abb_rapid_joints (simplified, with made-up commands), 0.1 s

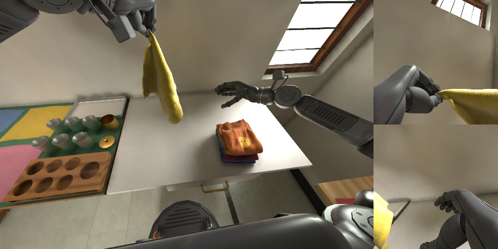R joints 54 75 -55 110 119 -24 26, 489 -217 1051, 6 88 -47, 99 -1 10, 80, tips 15 -1 124, 21 94 125, 4 94 126, -12 95 121, -28 96 107. L joints 114 36 -74 109 63 -63 23, 514 36 1281, 65 -2 -76, -50 75 -44, 0, tips 16 -45 124, 22 -56 127, 5 -40 122, -13 -46 122, -28 -49 109. Torso joints 295. Base. Head -8 48. Camera 89 -13 1381, 63 -9 -77, -14 -99 0
T_ROB_R: MoveAbsJ [53.7,75.0,-55.3,109.6,119.2,-24.2,26.0], v10, fine, tool0;
T_ROB_R: g_MoveTo 80.2;
T_ROB_R: Set_thumb [15.1,-0.8,124.4];
T_ROB_R: Set_index [21.1,94.3,125.4];
T_ROB_R: Set_middle [3.5,94.5,125.5];
T_ROB_R: Set_ring [-12.5,94.8,121.4];
T_ROB_R: Set_little [-27.8,95.6,106.8];
T_ROB_L: MoveAbsJ [113.5,36.5,-74.2,108.9,63.2,-63.2,23.3], v10, fine, tool0;
T_ROB_L: g_MoveTo 0.0;
T_ROB_L: Set_thumb [16.2,-44.5,123.9];
T_ROB_L: Set_index [21.6,-56.4,127.3];
T_ROB_L: Set_middle [5.0,-40.2,121.8];
T_ROB_L: Set_ring [-12.6,-46.5,122.0];
T_ROB_L: Set_little [-27.9,-49.2,109.3];
Set_torso [294.8];
Set_base [0.0,0.0,0.0];
Set_head [-8.0,48.0];

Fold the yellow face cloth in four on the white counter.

T_ROB_R: g_MoveTo 79.8;
T_ROB_R: Set_thumb [15.2,-0.7,124.4];
T_ROB_R: Set_index [21.0,93.9,125.3];
T_ROB_R: Set_middle [3.6,94.7,125.5];
T_ROB_R: Set_ring [-12.4,94.4,121.1];
T_ROB_R: Set_little [-27.4,96.1,106.3];
T_ROB_L: Set_thumb [22.1,-85.6,97.2];
T_ROB_L: Set_index [18.4,-26.1,112.8];
T_ROB_L: Set_middle [5.0,-34.7,118.1];
T_ROB_L: Set_ring [-12.6,-46.4,122.0];
T_ROB_L: Set_little [-27.8,-49.9,109.3];
Set_base [0.0,0.1,0.0];
